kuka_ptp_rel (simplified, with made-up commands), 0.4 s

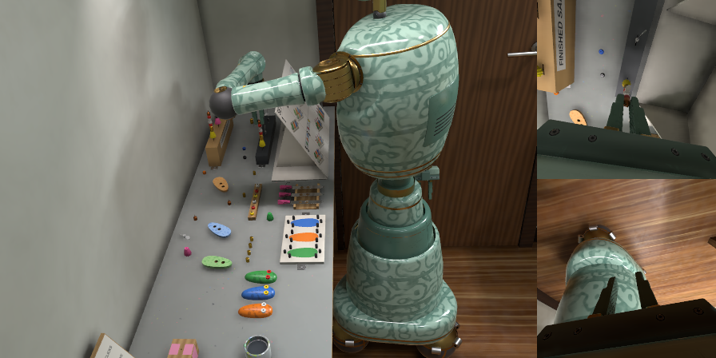R joints 6 36 -79 45 -81 27 -156, 52 -325 470, -23 30 -93, -80 -60 1, 30. L joints 85 40 -86 108 115 -109 48, 449 164 952, 0 0 -100, -82 -58 -1, 11. Torso joints 340. Base. Camera -776 1351 1866, 59 -58 -56, -75 -66 -11

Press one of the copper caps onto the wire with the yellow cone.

R: PTP_REL {A1 -0.16, A2 -0.05, A3 0.21, A4 -0.12, A5 0.20, A6 -0.06, A7 -0.39}
L: PTP_REL {A1 1.97, A2 0.19, A3 -0.07, A4 0.96, A5 2.26, A6 -1.10, A7 1.29}
L: GRIP(0.0)
